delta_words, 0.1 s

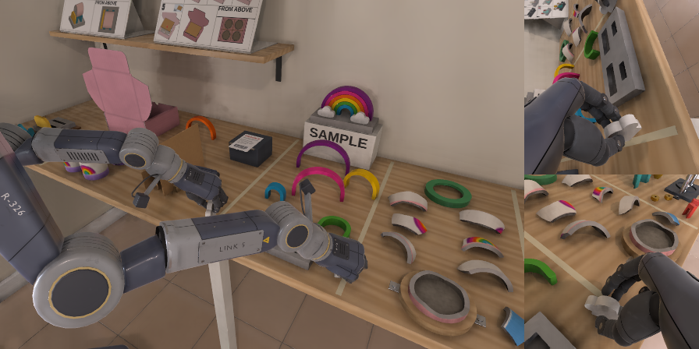R 168 539 470, 8 91 42, 98 0 -17, 26, tips 15 25 124, 24 65 125, 6 66 125, -10 40 66, -21 39 59. L -135 504 626, 9 91 41, -98 0 21, 9, tips 15 -34 124, 23 -58 125, 6 -57 125, -10 -43 56, -22 -42 51. Base. Camera 576, 0 55 84, 100 1 0

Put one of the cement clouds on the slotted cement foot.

R right 0 close 8t500504500i500495500m500495500r500500500l499500500 L right 0 close 9t502479492i498511495m500512494r500500500l501500500
